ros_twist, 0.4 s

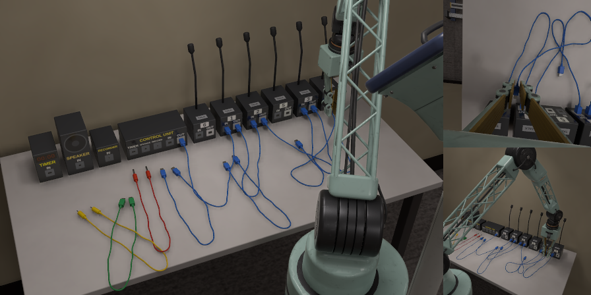R -337 -658 76, 2 1 -100, 100 -2 2, 14. Base. Camera 625 729 1317, -28 -70 -65, -93 37 0

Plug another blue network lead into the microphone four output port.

twist: {linear: {x: -0.147, y: -0.080, z: -0.040}, angular: {x: 0.01, y: 0.01, z: 0.06}}
gripper: {position: 0.000}
cmd_vel: {linear: {x: 0.000, y: 0.000}, angular: {z: 0.000}}
